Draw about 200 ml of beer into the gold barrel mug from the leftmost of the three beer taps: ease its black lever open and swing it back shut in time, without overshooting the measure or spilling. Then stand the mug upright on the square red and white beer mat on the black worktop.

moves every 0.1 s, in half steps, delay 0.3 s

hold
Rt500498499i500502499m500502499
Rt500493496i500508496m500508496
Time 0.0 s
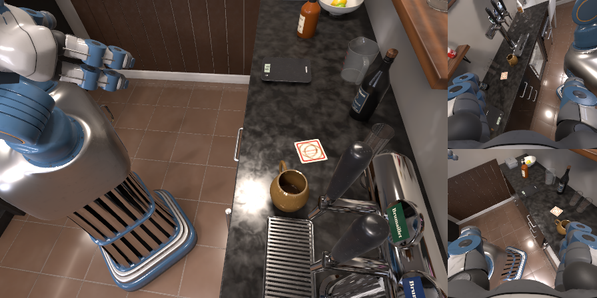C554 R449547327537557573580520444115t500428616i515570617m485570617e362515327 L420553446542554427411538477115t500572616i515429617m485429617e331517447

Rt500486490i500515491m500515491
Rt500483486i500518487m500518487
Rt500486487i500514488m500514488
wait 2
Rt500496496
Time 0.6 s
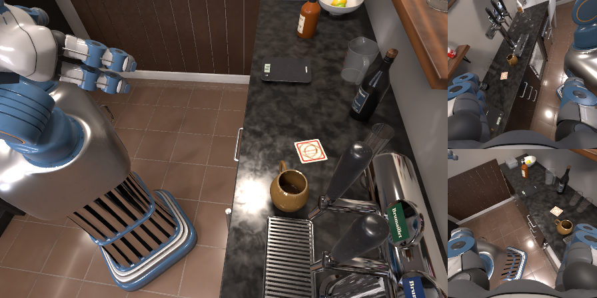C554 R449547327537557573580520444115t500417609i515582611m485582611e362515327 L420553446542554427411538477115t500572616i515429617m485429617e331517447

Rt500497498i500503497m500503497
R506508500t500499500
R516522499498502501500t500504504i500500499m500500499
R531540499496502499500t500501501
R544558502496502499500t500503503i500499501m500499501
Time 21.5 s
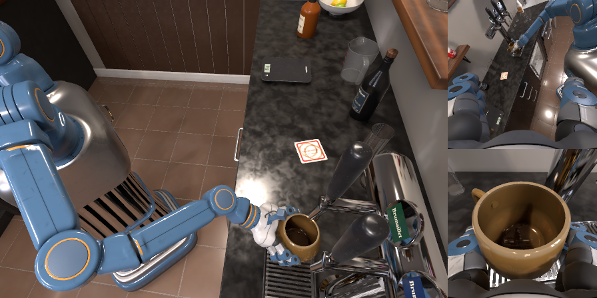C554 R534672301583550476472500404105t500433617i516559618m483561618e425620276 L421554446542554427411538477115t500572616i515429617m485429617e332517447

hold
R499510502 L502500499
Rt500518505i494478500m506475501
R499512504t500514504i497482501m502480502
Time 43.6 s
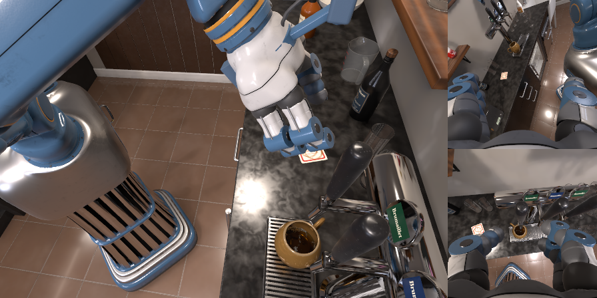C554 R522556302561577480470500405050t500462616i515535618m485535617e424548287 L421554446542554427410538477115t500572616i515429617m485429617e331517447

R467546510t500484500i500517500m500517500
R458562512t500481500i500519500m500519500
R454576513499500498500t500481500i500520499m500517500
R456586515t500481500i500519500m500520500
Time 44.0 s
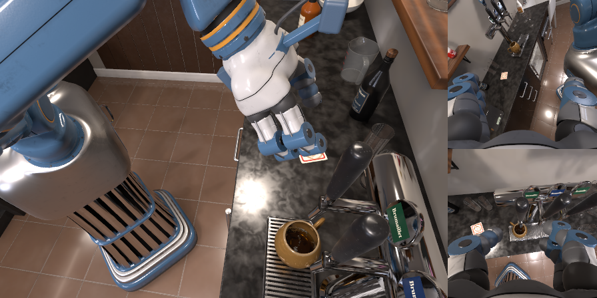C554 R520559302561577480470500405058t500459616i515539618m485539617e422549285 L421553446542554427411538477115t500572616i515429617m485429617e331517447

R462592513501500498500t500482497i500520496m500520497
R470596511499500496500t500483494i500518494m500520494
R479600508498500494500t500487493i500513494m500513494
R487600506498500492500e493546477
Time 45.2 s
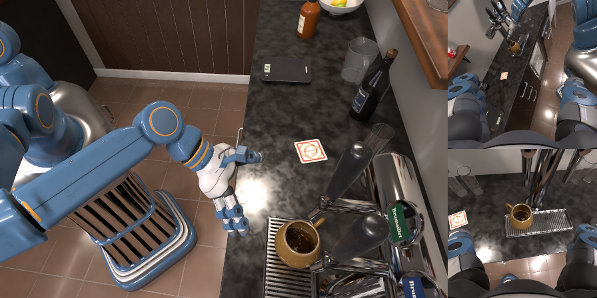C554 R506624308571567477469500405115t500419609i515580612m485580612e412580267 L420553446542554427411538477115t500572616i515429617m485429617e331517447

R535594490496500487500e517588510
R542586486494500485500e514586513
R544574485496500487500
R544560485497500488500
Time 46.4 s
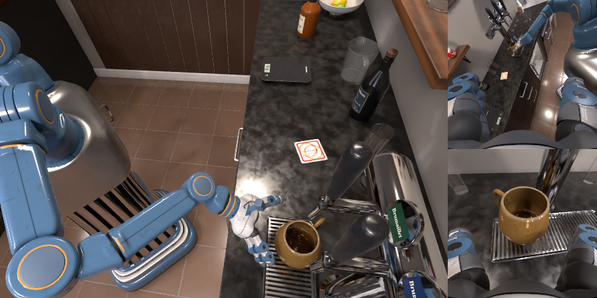C554 R521664304582550474470500405115t500419609i515580612m485580612e419614271 L420553446542554427411538477115t500572616i515429617m485429617e331517447

R509508495t500505504i500495503m500496503
R521518492i500494503
R530526489t500502501i500496502m500498501
R536530487t500505503i500495502m500495503
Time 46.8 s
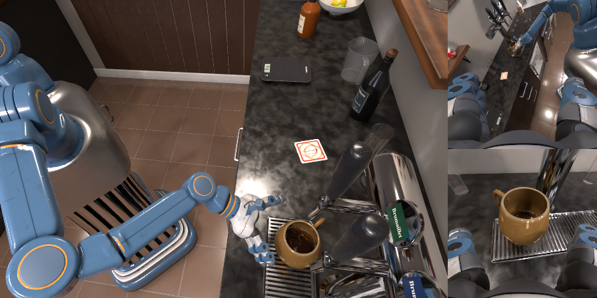C554 R522664304583550474469500405115t500419609i515580612m485580612e420615272 L420553446542554427411538477115t500572616i515429617m485429617e331517447

R538532487t500501501i500499500m500498501e520524519
R535530486
R528524490i500502500
R521516492
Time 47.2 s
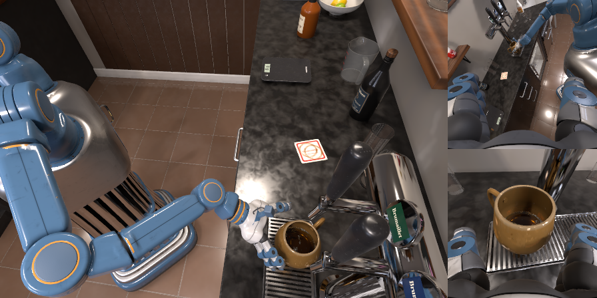C554 R529671301582550474469500405115t500424613i515574615m485576614e424619275 L421553446542554427411538477115t500572616i515429617m485429617e331517447

R511508495
Ri500499500
hold
hold
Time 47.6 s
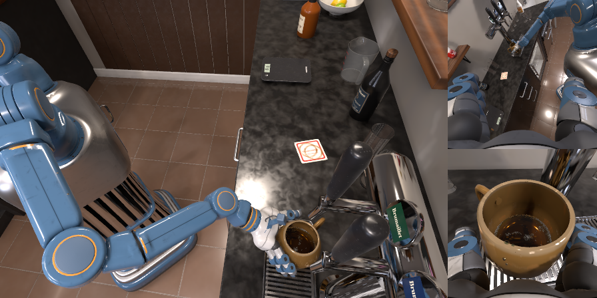C554 R535675299582550474469500405115t500423613i515576615m485575615e427621278 L421553446542554427411538477115t500572616i515429617m485429617e331517447

hold
Rt500508503i500495503m500495503
R501500498i500496503
Rt500506502i500496502m500495502
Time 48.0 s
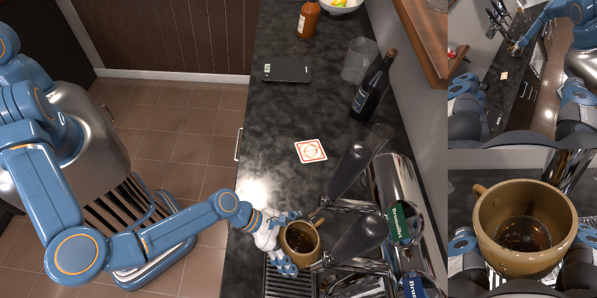C554 R535676299582550474469500405115t500424613i515575615m485575615e427621278 L420553446542554427411538477115t500572616i515429617m485429617e331517447

Rt500505501i500494501m500494501
R500498500t500500501i500494500
Rt500499500i500495500m500495500
Ri500496500m500496500
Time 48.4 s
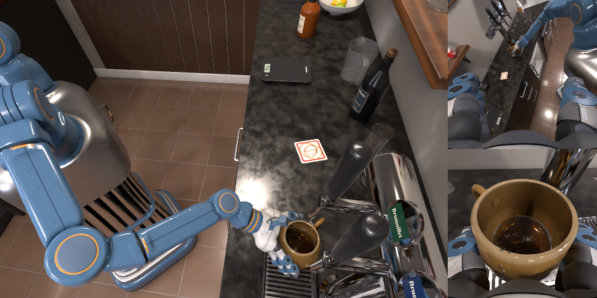C554 R535676299583550474469500405115t500431616i515571617m485570617e427621278 L421553446542554427411538477115t500572616i515429617m485429617e331517447

Ri500495500m500501500
hold
Ri500496500
Rt500510503i500494501m500491502
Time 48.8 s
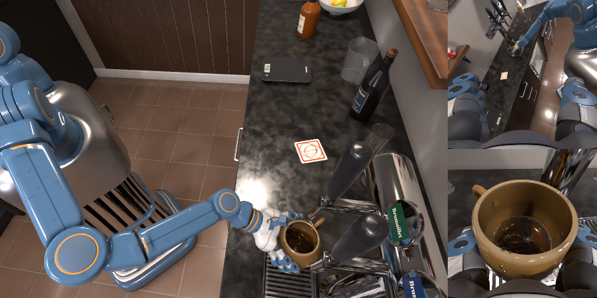C554 R535675299582550474469500405113t500430616i515564618m485566617e427621278 L420553446542554427411538477115t500572616i515429617m485429617e331517447

Rt500520505i500486502m500483503
Rt500528505i500479502m500477503
Rm500478503
Rt500525503i500478502m500477502
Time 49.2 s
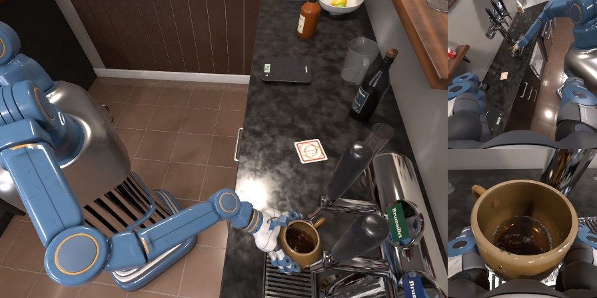C554 R535675299582550474469500405111t500431616i515562617m485566618e427621278 L421553446542554427411538477115t500572616i515429617m485429617e331517447

R499494498
R500488500
R500478500
R498472501
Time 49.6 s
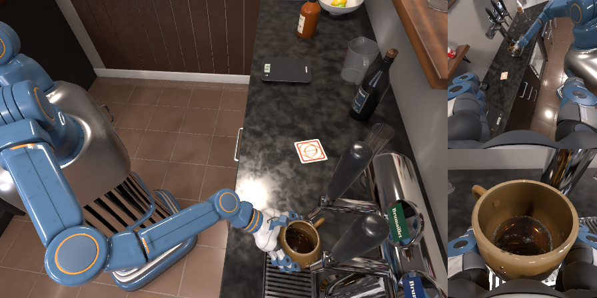C554 R535675299582550474469500405105t500435617i516561617m485565618e427621278 L421553446542554427411538477115t500572616i515429617m485429617e331517447

R498480501i501477502m503477503
R496490501
hold
hold
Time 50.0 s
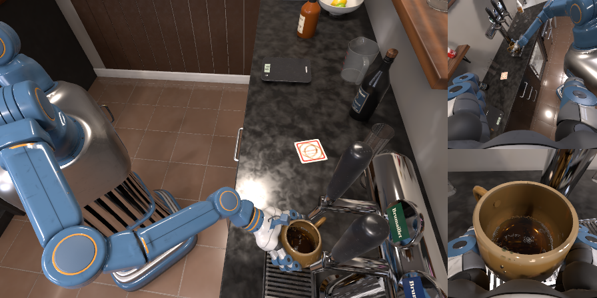C554 R535672299582550474469500405105t500435617i515561618m483565618e427618277 L421553446542554427410538477115t500572616i515429617m485429617e331517447

R504494515499498498500
R510492533499494498500
R515492552500490500500e522506517
R521492565500488500500
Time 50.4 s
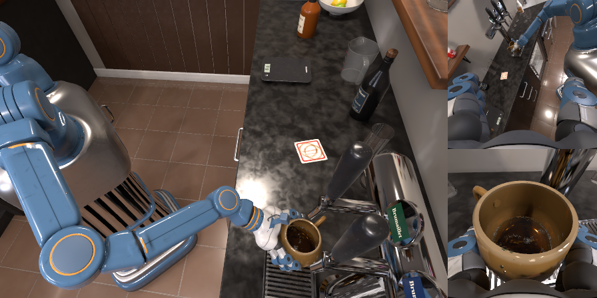C554 R535672299582550474469500405105t500435617i515561618m484565618e428618277 L421553446542554427410538477115t500572616i515429617m485429617e331517447

R525492580500486500500
R526492590500482500500
R527490594499482498500
R529492592499484498500e539508541
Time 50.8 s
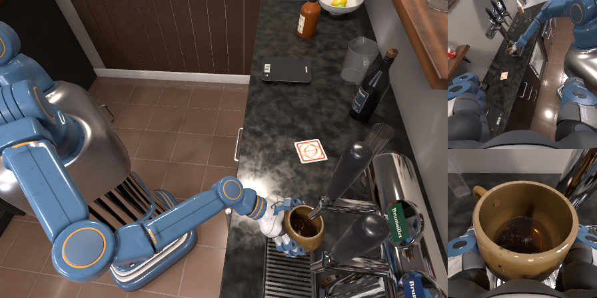C554 R539671309584550479476500403105t500435617i515561618m484565618e432619280 L421553446542554427410538477115t500572616i515429617m485429617e331517447

R529496592500484500500t500523503m503476502e541510546
R527498592500484500500e539506547
R526498590500484500500e537506550
R528502590502484499500e536504552
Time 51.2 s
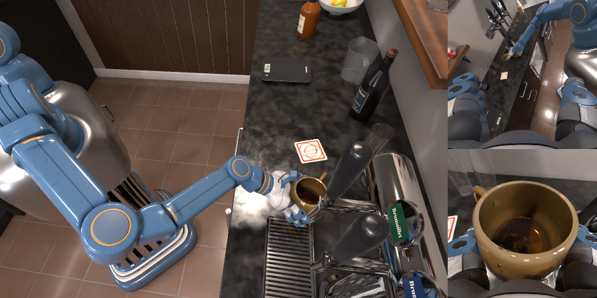C554 R547670332586550491490500401105t500435617i515561618m484565618e444620291 L421553446542554427411538477115t500572616i515429617m485429617e331517447

R528502590502484499500e535504556
R526502588500484500500
R526500588499484498500
R526502588499484498500
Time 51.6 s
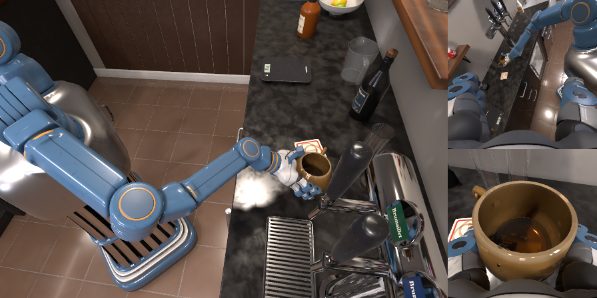C554 R553671349586550501501500400105t500435617i515561618m484564618e450621300 L421554446542554427411538477115t500572616i515429617m485429617e331517447

R525504586500486500500
R523506579502488499500
R517518558502490499500i500478501m504477502
R508530535500494500500
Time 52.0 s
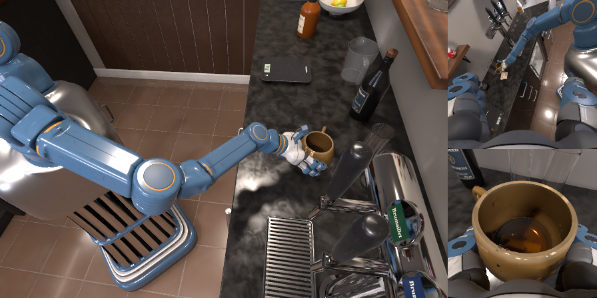C554 R560673372586550512514500401105t500435617i515561618m484564618e459621319 L421554446542554427411538477115t500572616i515429617m485429617e331516447

R503528516
R499520504
R498510499
hold
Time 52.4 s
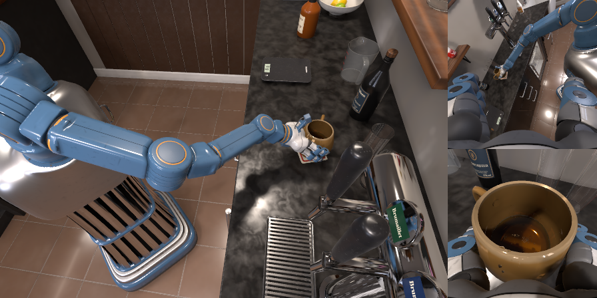C554 R564679384585550518521500402105t500434617i515561618m484564618e461624330 L421554446542554427410538477115t500572616i515429617m485429617e331516447

R498500499
hold
R499500498t500518504i499483502m502482503
Rt500506502i500494501m501494501
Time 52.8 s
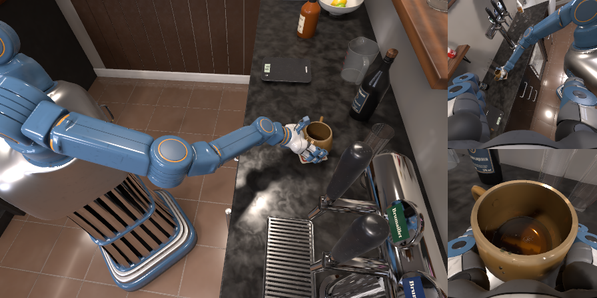C554 R564681384585550517520500402105t500434617i516561618m485564618e461625331 L421553446542554427411538477115t500572616i515429617m485429617e331516447

Rt500499500i500501500m500501500
Rt500499500i500501500m500501500
R500500500t500499500i500502500m500502500
Rt500498501i500502501m500502501
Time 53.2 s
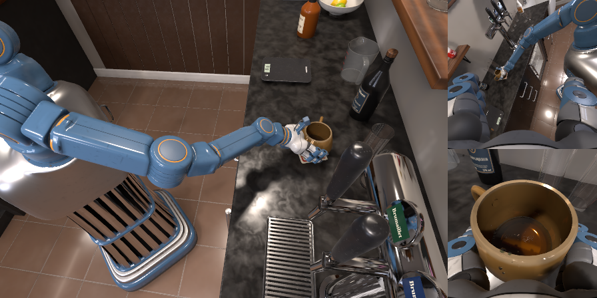C554 R564681384585550518520500402107t500433616i516561618m485564617e461625331 L421554446542554427411538477115t500572616i515429617m485429617e331516447

Rt500495499i500507500m500505500
Rt500489494i499513496m500510496
Rt500486490i499514494m500511494
Rt500486490
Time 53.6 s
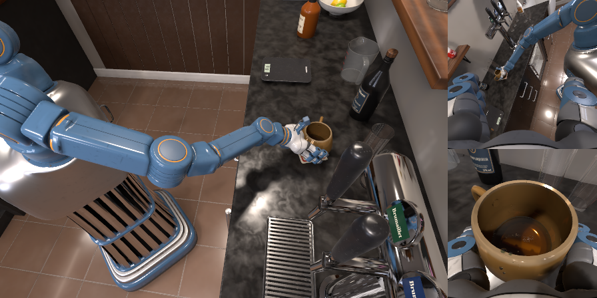C554 R564681384585550518520500402112t500431616i516564618m484567617e461625331 L420553446542554427411538477115t500572616i515429617m485429617e331516447

Rt500494495
Rt500500501i500503498
R496498501t500503503e496506495
R485490498e493504477
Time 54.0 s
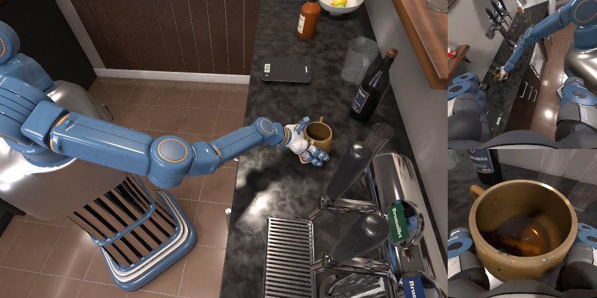C554 R564681384585550517520500402115t500416607i515578613m484578613e461625331 L421554446542554427411538477115t500572616i515429617m485429617e331516447

R472482491
R457470488
R444464487
R435452486
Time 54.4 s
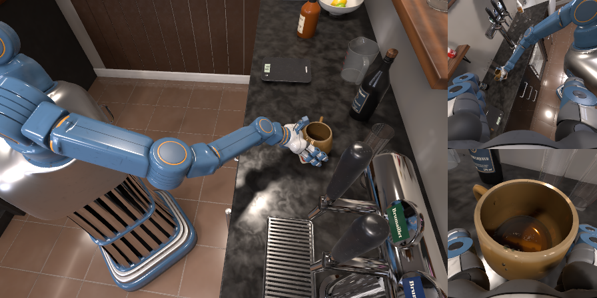C554 R562680383585550518520500402115t500418609i515580612m485580612e460625326 L421554446542554427410538477115t500572616i515429617m485429617e331517447

R429446485
R433448486e481480441
R442454488
R457464490
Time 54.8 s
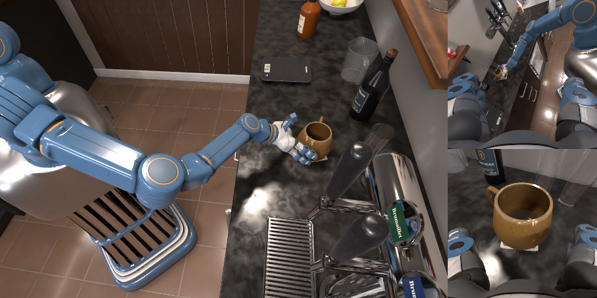C554 R551672381585550517520500402115t500418609i515580612m485580612e457622315 L421553446542554427410538477115t500572616i515429617m485429617e331517447

R471476494
R487488498
hold
hold
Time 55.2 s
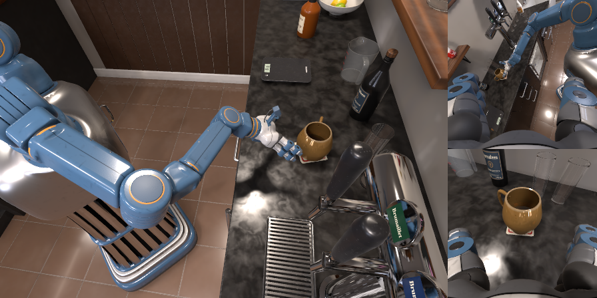C554 R537662378585550517520500402115t500419609i515580612m485580612e453617303 L420553446542554427410538477115t500572616i515429617m485429617e331517447

hold
hold
hold
hold
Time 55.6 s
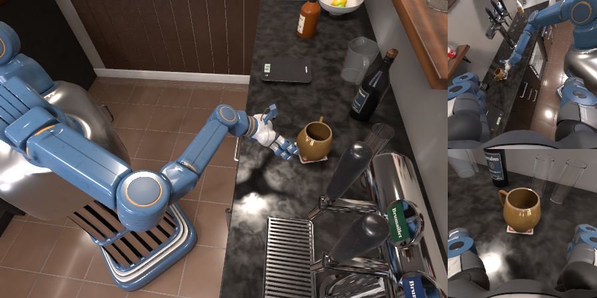C554 R537661378585550517520500402115t500419609i515580612m485580612e453617303 L421554446542554427411538477115t500572616i515429617m485429617e331517447

hold
hold
hold
hold
